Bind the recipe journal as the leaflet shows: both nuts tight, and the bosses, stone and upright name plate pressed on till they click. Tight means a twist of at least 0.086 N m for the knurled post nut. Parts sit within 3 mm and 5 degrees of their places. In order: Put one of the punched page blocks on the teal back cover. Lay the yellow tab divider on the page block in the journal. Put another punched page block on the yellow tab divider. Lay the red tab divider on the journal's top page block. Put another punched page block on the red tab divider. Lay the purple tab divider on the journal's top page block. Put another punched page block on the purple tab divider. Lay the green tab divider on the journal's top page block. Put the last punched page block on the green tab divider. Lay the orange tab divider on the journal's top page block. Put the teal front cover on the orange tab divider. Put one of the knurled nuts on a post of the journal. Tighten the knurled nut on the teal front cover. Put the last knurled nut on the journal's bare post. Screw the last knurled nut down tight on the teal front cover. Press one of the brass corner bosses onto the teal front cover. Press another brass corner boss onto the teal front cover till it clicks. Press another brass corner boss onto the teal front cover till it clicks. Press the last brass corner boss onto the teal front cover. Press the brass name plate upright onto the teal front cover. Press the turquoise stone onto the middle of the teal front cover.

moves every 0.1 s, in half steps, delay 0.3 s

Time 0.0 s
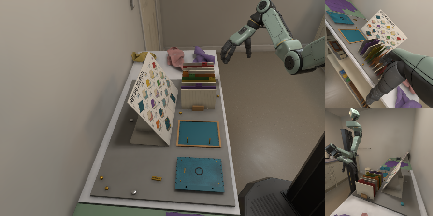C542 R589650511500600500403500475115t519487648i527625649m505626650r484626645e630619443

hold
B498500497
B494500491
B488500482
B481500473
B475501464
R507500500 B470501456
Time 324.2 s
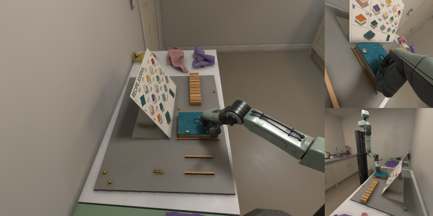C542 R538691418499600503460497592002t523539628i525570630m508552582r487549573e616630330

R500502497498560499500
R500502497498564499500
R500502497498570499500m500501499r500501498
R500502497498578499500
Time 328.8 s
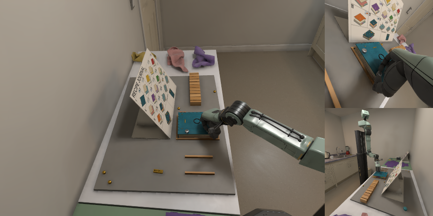C542 R538691418499600503464497593007t522536629i524573631m508552590r487549579e616630330

R501500498500564497500t502519491m500500496r500500496
R500500497500570500500t503520491i502480489m500500496r500500497
R500500497500576500500t504520490m500500496r500500497
R500500497498584499500i503479488m500500496r500501497
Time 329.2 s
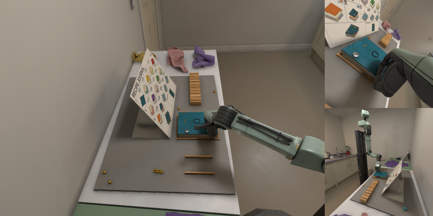C542 R539691417500600503505497600002t522540627i526571629m508552586r487549576e611630334

R500502497497588500500m500500496r500501497
R500502497497568500500
R501502496498532499500m500500497r500501497
R502502497498508499500
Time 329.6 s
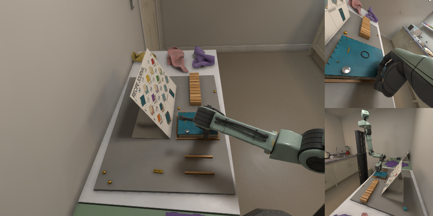C542 R538690417502600504559496580001t522541628i526571630m508552582r487549572e596627343

Rm500501498
Rr499501498
Rt502510495i502489494r500501500
Rt499500500i500499500m500499501r500500501
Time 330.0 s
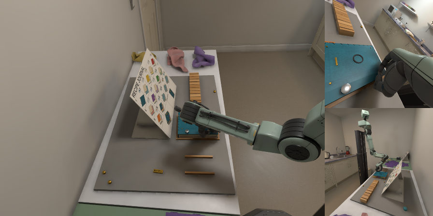C542 R538690417503600503581496558002t522541628i524571631m508552578r487550569e587624349

Rt500499500i500501500
Rt500499500
Rt500499500i500501500
Ri500501500
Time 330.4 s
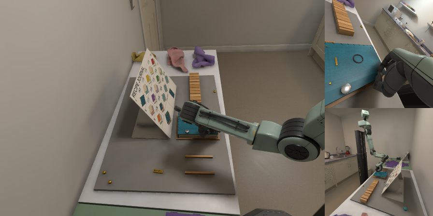C542 R538690417503600502582496558003t522540628i524571631m508553577r487551568e586624349

Rt500495502i499505500
Rt500494502i499507500m500500506r500498505
Rt501495500i499507500m500500507r500499506
Rt501498500m500500508r500499507
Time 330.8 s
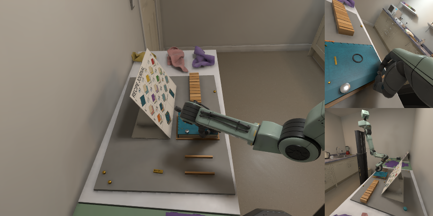C542 R539691416503600502581496558005t522538628i524573631m508552578r487551569e587624349

R499500502500480500500i500501500m500501506r500499506
R499500502500442500500t500501500i500499500m500501505r500499505
R502500501499418502500t500505498i500495498m500501501r500500501
R504500501499414502500t501510496i502491496m500500496r500500497
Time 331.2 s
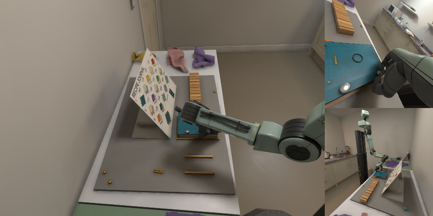C542 R538691417503600502580497560014t522533629i523580630m508552586r487549576e587624349

R503500502502418501500t501510496i502490496m500500496
R499500502503426502500t500497501i500503502m500500502r500500502
R498500503502432501500t499494503i498506504
R500500503502438501500t498493503i498507504
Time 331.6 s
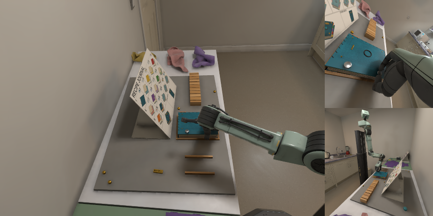C542 R539691417502600502533498594005t523539626i524574628m508552586r487549577e601628340

R502500501500444503500t499497501i499502501r500500501
R500502500500448503500i500501500
R499502502502452501500t501501500
R499500502502470501500
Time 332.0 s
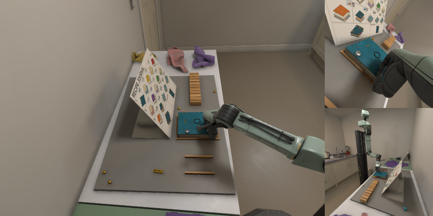C542 R538691417501600503484498599012t522534629i523578631m508552589r487549580e613630333

Rt500501500
hold
hold
hold
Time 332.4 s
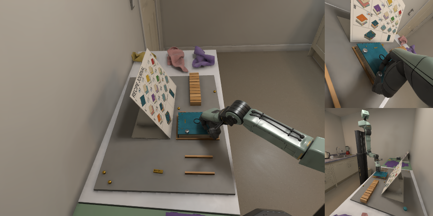C542 R538691418499600503457497590012t522534629i523579630m508553589r487549580e616630330

hold
Rt500502500i500497500
Rt500504500i500495500
hold
Rt500503500i500495500
Rt500497500i500495500
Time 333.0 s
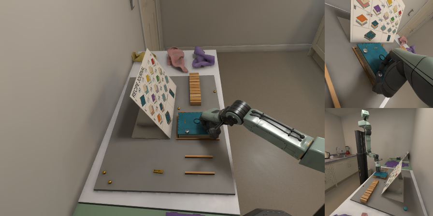C542 R538691418499600503457497590010t522535629i523577631m508553589r487549580e616630330

R500500500i500495500
Rt501501498i501497498
Rt501512495i502490494m500500498r500500497
Rt502520491i503483489m500500496r500500496
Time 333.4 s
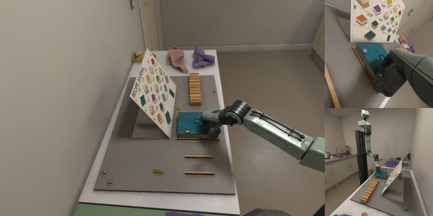C542 R538691418499600503457497590006t522537629i524572631m508553589r487549580e616630330

R501500498t502521490i504481488
Rt503521490i502479488m500500496r500500497
Rm500500496r500500497
R504500501498508499500t505521489i502479486m500500496r500500497
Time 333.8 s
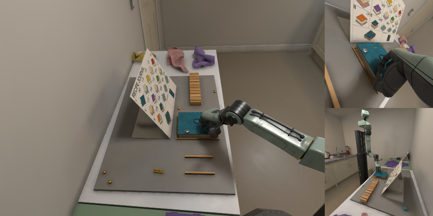C542 R538691418499600503457497590002t522540627i531569630m508553586r487549577e616630330

R507502500498530499500m500500496r500501497
R507502500500546500500m500500496r500501497
R506502499500550500500
R507502498500556500500m500500497r500501497
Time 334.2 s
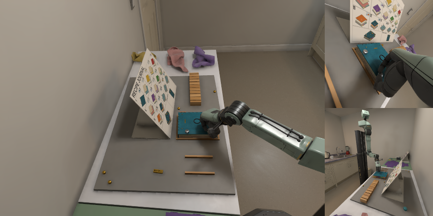C542 R537690417499600503462497592002t521540628i524570631m508553582r487549573e616630330

R507502498498564499500
R507502498498568499500m500501498r500501498
R506502495498574499500r500501498
R505502494498580499500
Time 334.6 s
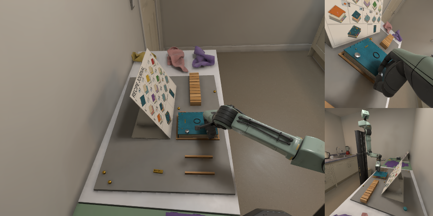C542 R538690417499600503502497600002t521540628i525570631m508553577r487550570e612630333

R505502494498586499500
R503502492500588497500
R503502492500560497500
R503502492498524499500
